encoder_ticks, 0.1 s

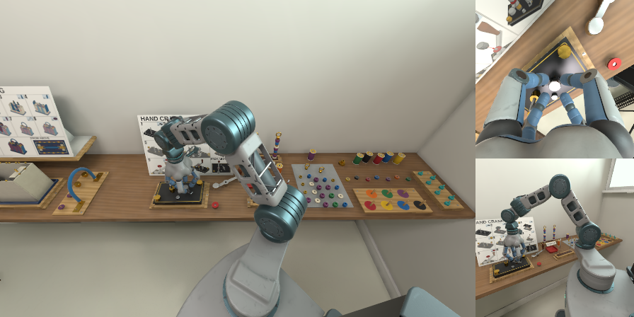R joints 71 -84 31 96 1 54 -132, 521 -67 84, 0 -1 -100, -81 59 0, 37, tips 0 -28 157, 27 0 157, 0 28 157, -28 0 158. Torso joints 568. Base. Head -43 45. Camera 0 108 743, 52 -48 -71, -68 -73 0
2860,1090,2399,3135,2054,2658,550,37,0,-28,157,27,0,157,0,28,157,-28,0,158,568,0,0,2048,1558,2560

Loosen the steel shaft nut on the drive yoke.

2849,1103,2393,3145,2053,2655,848,38,0,-28,157,27,0,157,0,29,158,-28,0,158,568,0,0,2048,1558,2560
